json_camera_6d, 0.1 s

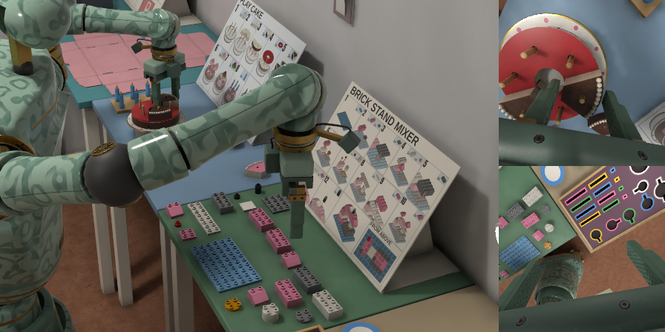R 68 69 1330, -1 86 51, 6 51 -86, 110. L -222 -181 2235, 0 86 51, 66 -38 65, 56. Base. Camera 1081, 1 -86 -51
{"right": {"position": [0.068, 0.069, 1.330], "rotation": [0.998, -0.025, 0.056, 0.061, 0.513, -0.856], "gripper": 0.110}, "left": {"position": [-0.222, -0.181, 2.235], "rotation": [-0.752, -0.335, 0.568, 0.659, -0.382, 0.648], "gripper": 0.056}, "base": [0.000, 0.000, 0.000]}

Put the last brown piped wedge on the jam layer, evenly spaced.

{"right": {"position": [0.068, 0.069, 1.330], "rotation": [0.998, -0.025, 0.056, 0.061, 0.513, -0.856], "gripper": 0.110}, "left": {"position": [-0.222, -0.189, 2.230], "rotation": [-0.752, -0.335, 0.568, 0.659, -0.382, 0.648], "gripper": 0.056}, "base": [0.000, 0.000, 0.000]}
